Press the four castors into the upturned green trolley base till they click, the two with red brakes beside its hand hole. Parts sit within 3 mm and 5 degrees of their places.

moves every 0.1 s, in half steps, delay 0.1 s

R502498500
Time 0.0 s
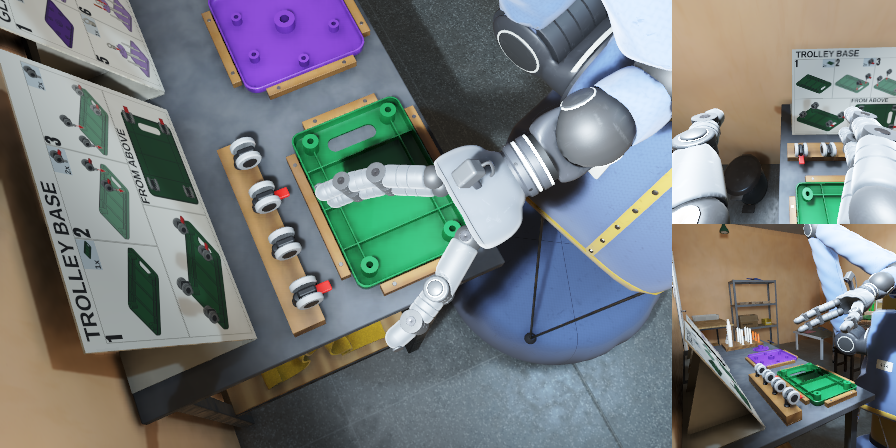C570 R498665298416539462462508592152t500408677i515590678m485590678e527568404

R502492499
R504478499e498484501
R504462501e498466501
R504448501e495456503
R502446499e494458507
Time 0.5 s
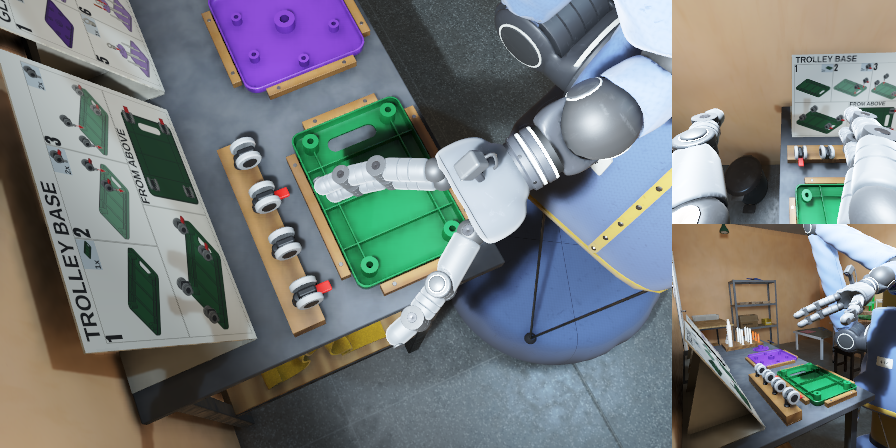C570 R498659298416539462462508592152t500408677i515590678m485590678e527564404

R502448499e495458505
R504452501e495458503
R504458501e496458499
R502468500e498458491
R502484499e499474489
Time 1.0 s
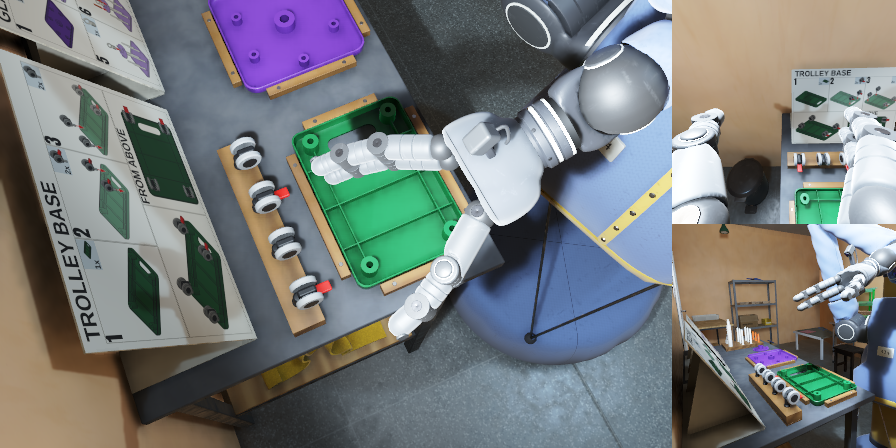C570 R498647298416539462462508592152t500408677i515590678m485590678e527553405

hold
hold
hold
hold
B499500500
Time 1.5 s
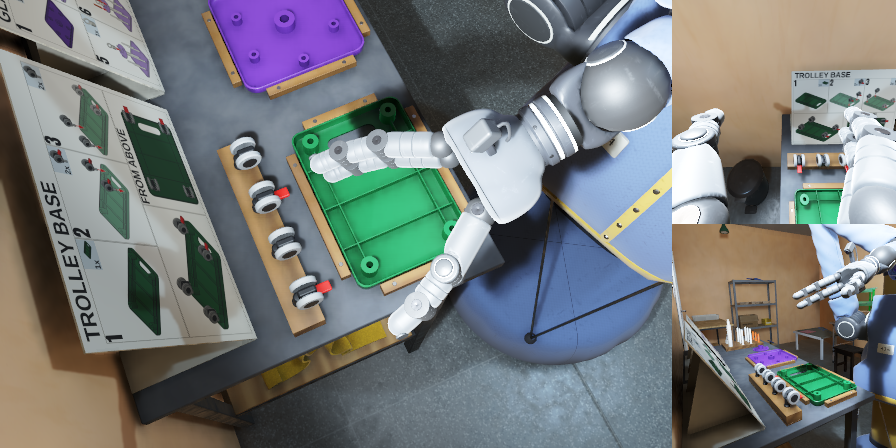C570 R498646298416539462462508592152t500408677i515590678m485590678e527549404

B491500500
B478500500
B463500500
B451500501
B444500501
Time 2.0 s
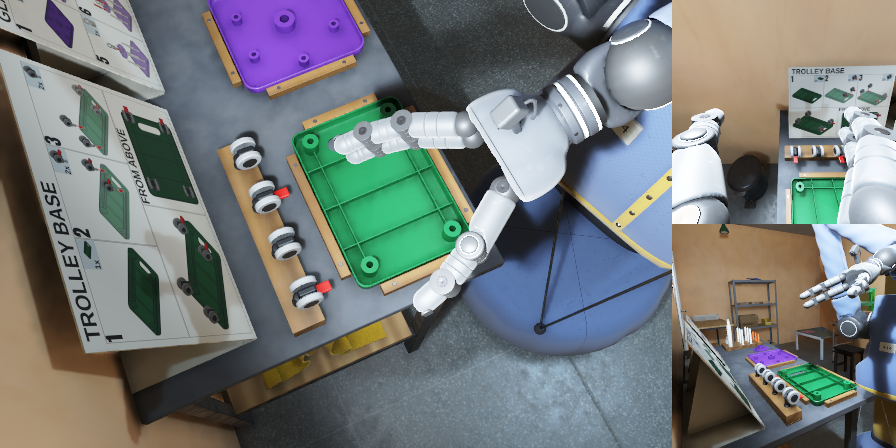C570 R506646305416539462462508592152t500408677i515590678m485590678e534549410

B443500500
B448500500
B458500500
B472500500
hold
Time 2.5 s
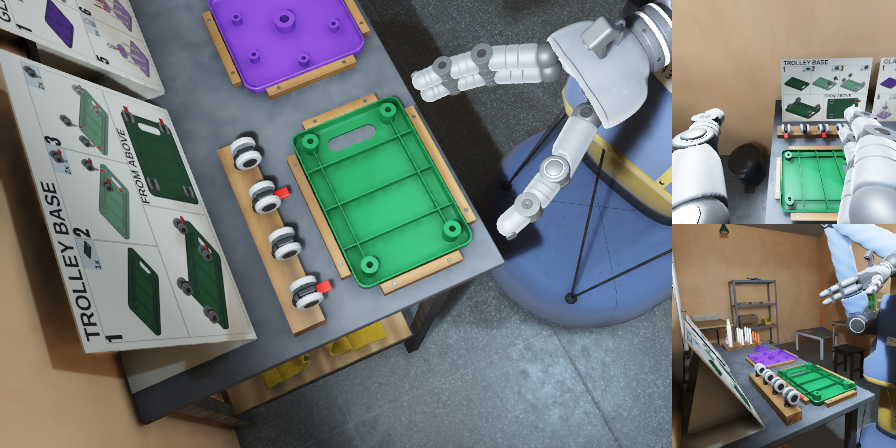C570 R526646322416539462462508592152t500408677i515590678m485590678e553549427

hold
hold
hold
R507494504
hold
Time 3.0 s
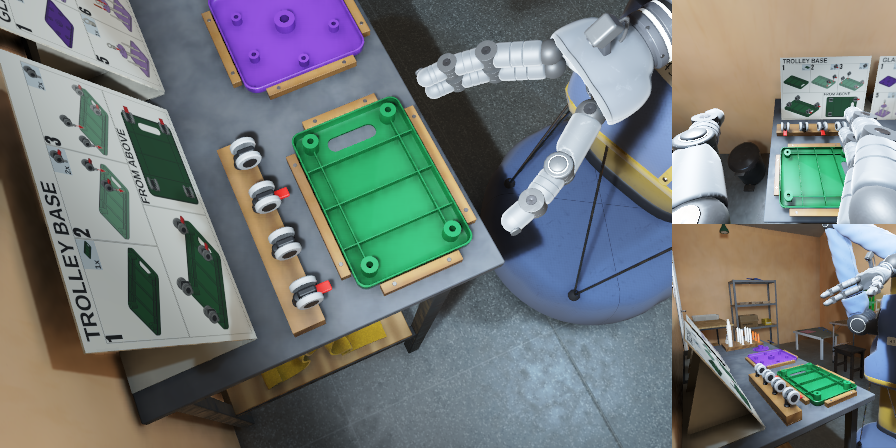C570 R526646323416539462462508592152t500408677i515590678m485590678e555549429

hold
hold
R499502498495504495500t500505500i500495500m500495500e513496507
R495506497488508491500t500512500i500488500m500488500e522494512
R491508494481512485500
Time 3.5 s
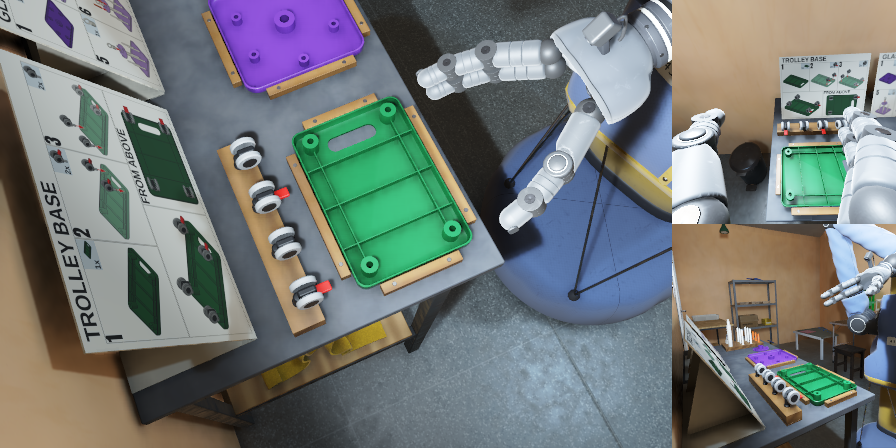C570 R526647323416540463464511593152t500411677i515587679m485587679e557549430

R487512493476516480500t500510499i500490499m500490499
R483514492473518477500t500508499i500490499m500490499e467508498
R483514492473518477500t500507500i500489500m500489500e471510501
R487512493474518479500t500506500i500488500m500488500
R487514493474518479500t500506500i500487500m500487500
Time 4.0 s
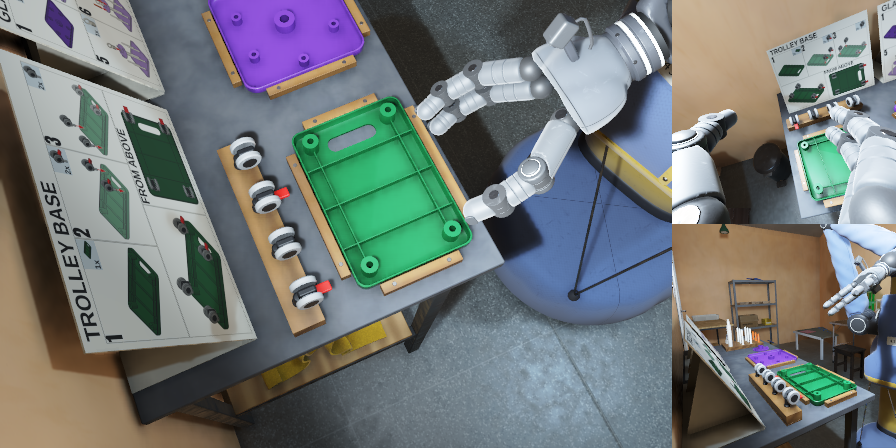C570 R521651321419548466483538591120t500426677i515569678m485569678e553550430

R485514492474520479500t500507500i500488500m500488500
R483514492475520477500t500508500i500488500m500488500
R486514490474520479500t500508500i500488500m500488500
R485514492474520479500t500509500i500488500m500488500e466514504
R485512492476520480500t500509500i500488500m500488500e468514506
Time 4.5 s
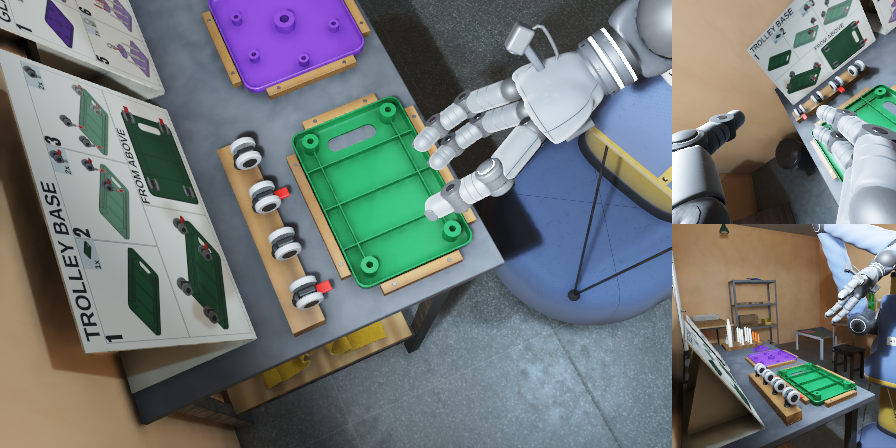C570 R517656319423555468509559580091t500437677i515551678m485551678e544553429

R485514492476520480500t500510500i500488500m500488500e463518507
R483516492476520480500t500510500i500488500m500488500e462518505
R484514490476522480500t500511500i500495500m500495500
R485512492476524480500t500512500i500495500m500495500
R485514492476524480500t500512500
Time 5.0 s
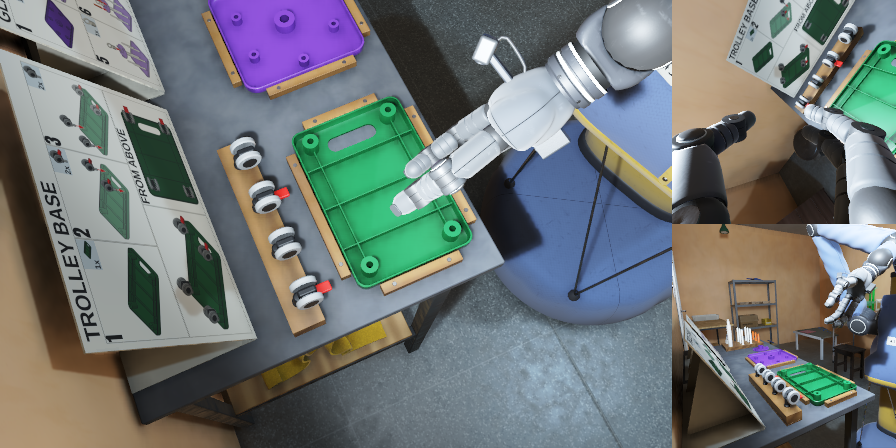C570 R512661317429564470539571559060t500454677i515536678m485536678e535558429

R485514492478524480500t500501500i500499500m500499500
R486514490478524480500t500507499i500493499m500493499
R486514490478524480500t500504500i500499500m500499500e468518502
R483512492478524480500t500508499i500495499m500495499e470520503
R485512492480526483500t500515497i500491498m500491498e469518501
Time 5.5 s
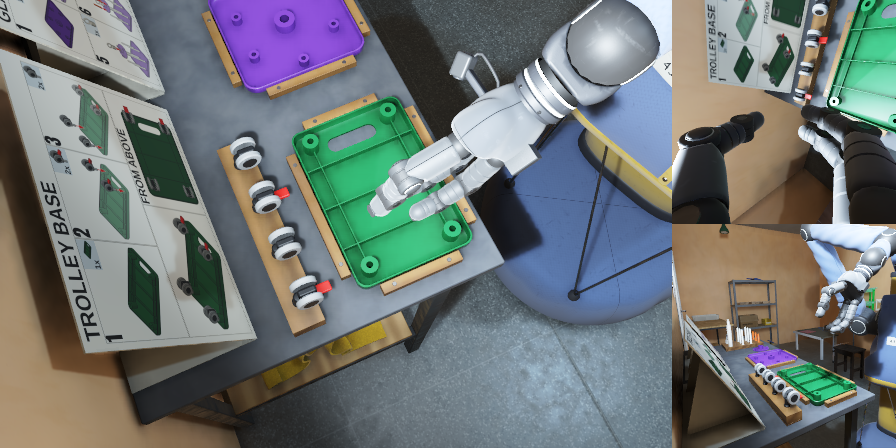C570 R508665315434570472561571536046t500463676i515532678m485532678e528561429

R483514492480526483500t500501500i500502500m500502500e467520498
R483514492480528481500i500505501m500505501e469520499
R483514492480528481500
R485514492482528483500
R486514490482528483500
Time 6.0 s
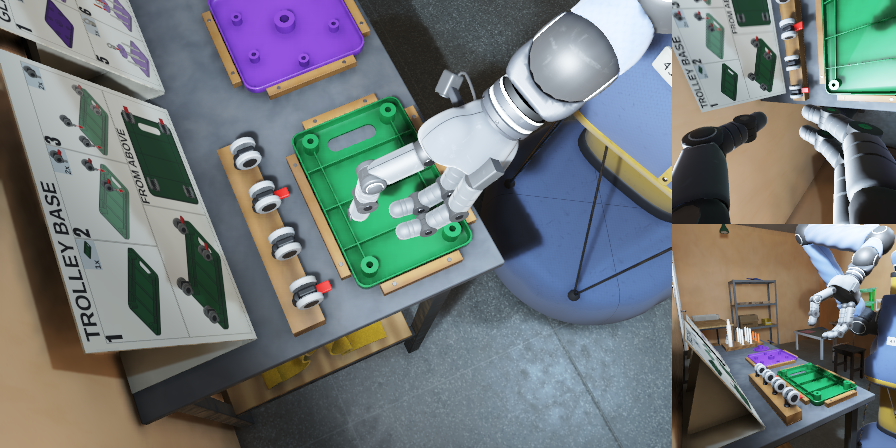C570 R503670313440576475578563505045t500465676i515533678m485533678e521566428

R486514490482528481500
R485514492482528481500
R483512492482530483500e475518500
R485514492483530484500
R486514490483530484500
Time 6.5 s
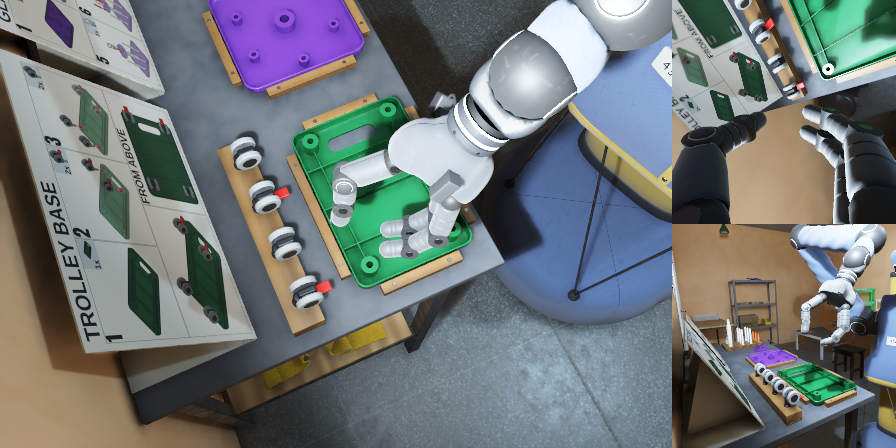C570 R498674311447582478584548474046t500465676i515534678m485534678e514571427

R483514492483532484500
R483516492485532484500
R485514492485532484500
R486514490485532484500e477520494
R483514492487532484500e479520495
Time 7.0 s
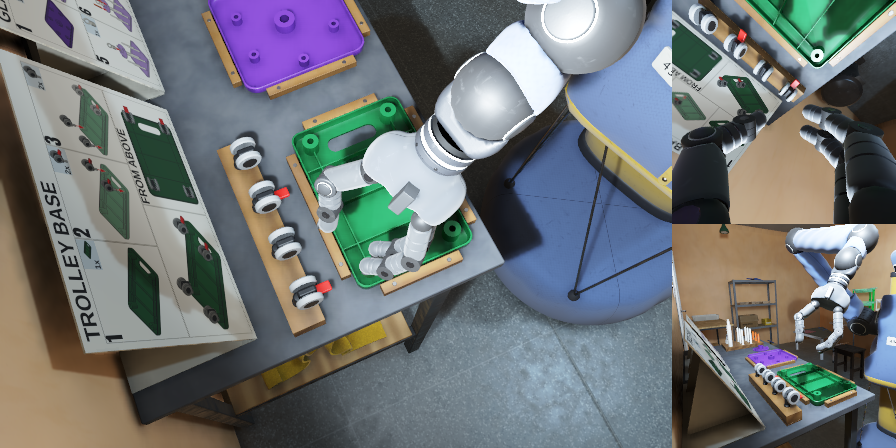C570 R494679308453586481578530444046t500465676i515534678m485534678e508576425

R483518492487532484500e475524494
R482524491487532484500e468528494
R480530489487532484500e467530492
R482534489487532484500
R480542489487534484500
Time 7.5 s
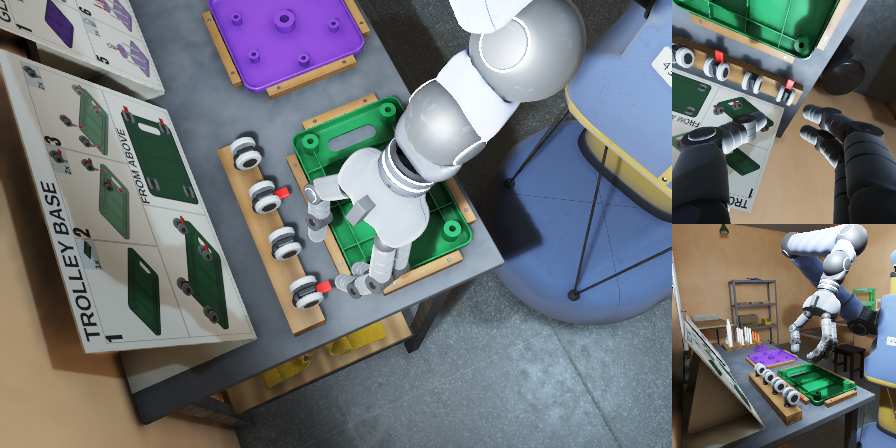C570 R488687306462591484558510419046t500465676i515534678m485534678e500583422

R480546491489532487500
R482542491492524490500
R489530495494516492500
R497514497497508497500e490512500
hold
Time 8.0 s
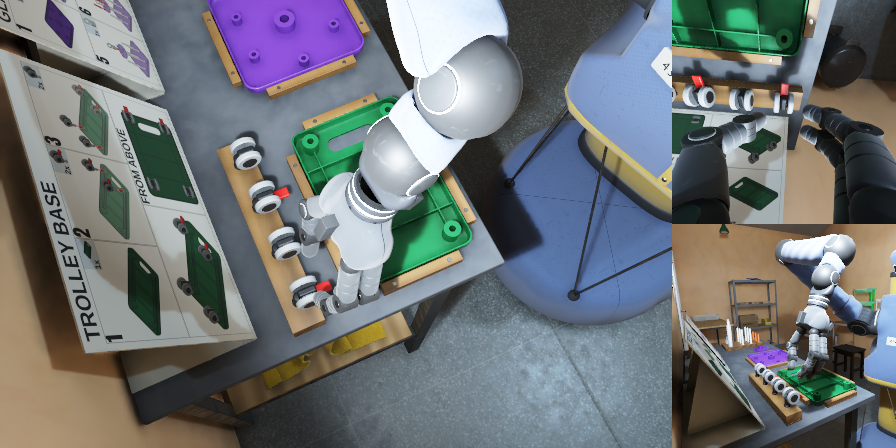C570 R483697304467593485541500409046t500465676i515534678m485534678e494590420

hold
R504496501500500500500
R502498500
hold
hold
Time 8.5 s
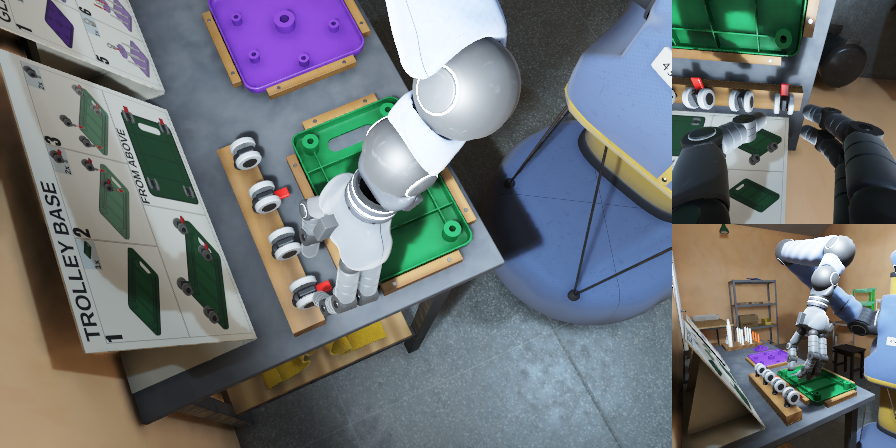C570 R483697304467593485541500409046t500465676i515534678m485534678e494590420

hold
hold
hold
R506494500
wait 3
R498508500
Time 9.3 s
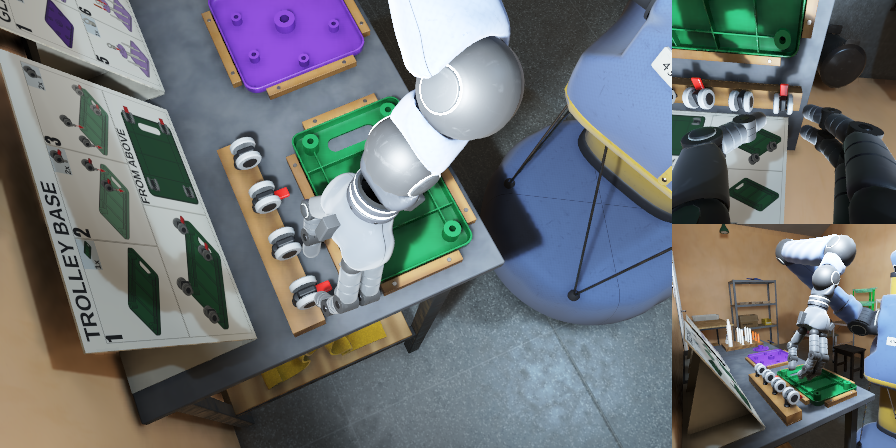C570 R484696304467593485541500409046t500465676i515534678m485534678e494589420

R494522499500502500500
R488538497
R486548497500504500500
R484550496e479526486
R487544495e483522487
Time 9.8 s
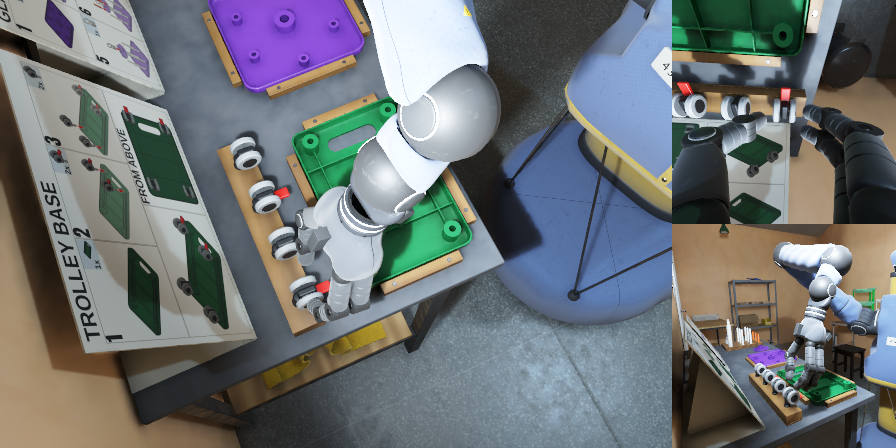C570 R480707303467593486539500408046t500465676i515534678m485534678e490595416

R491534496e483520492
R495524497e485520494
R497512497e490512500
hold
hold
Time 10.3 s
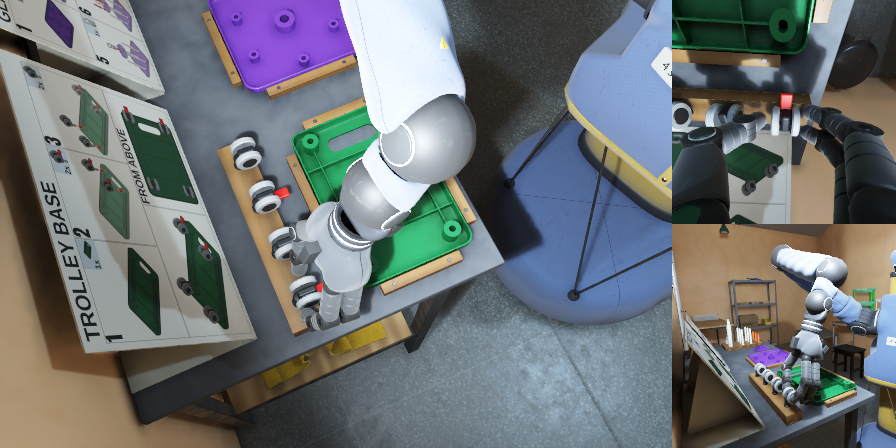C570 R478713302467593486539500408046t500465676i515534678m485534678e488597415

Rt500504500i500496500m500496500
Ri500495500m500495500
Rt500504500i500495500m500495500
Rt500504500i500495500m500495500
Rt500504500i500495500m500495500
Rt500504500i500495500m500495500
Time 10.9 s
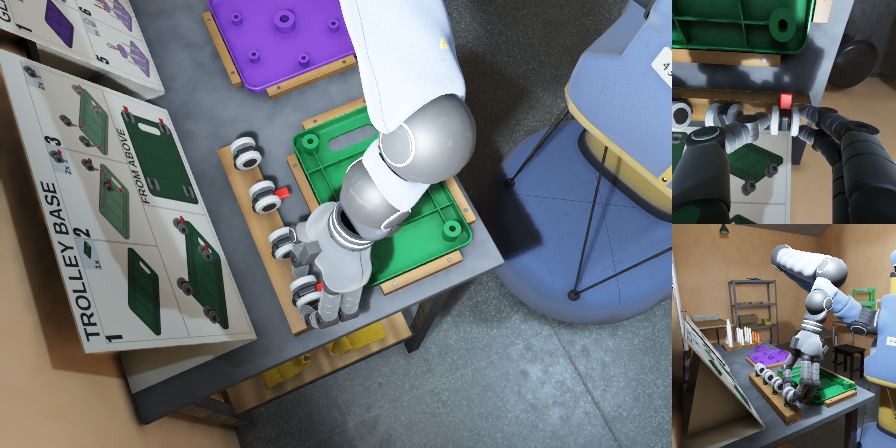C570 R478713302467593486539500408037t500470676i515529678m485529678e488597415

Rt500500501i500499500m500499500
Rt500511497i500492498m500492498
Rt500522491i500484494m500484494
Rt500530487i500478492m500478492
Rt500528488i500478492m500478492
